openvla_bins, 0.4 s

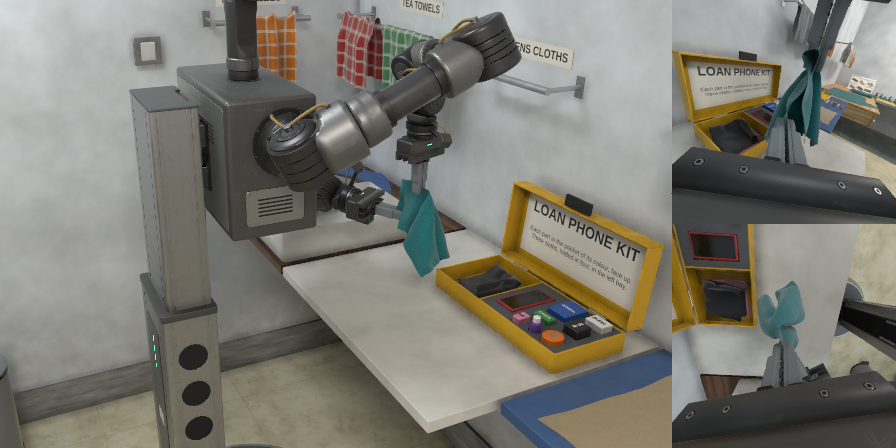R 186 -81 1642, 0 92 40, -74 27 -62, 2. L 154 -22 1715, 87 27 -42, -49 34 -80, 2. Base. Camera 1648, 1 -92 -39

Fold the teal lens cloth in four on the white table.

136 138 120 128 83 109 12 131 132 120 134 139 145 13 128 128 128
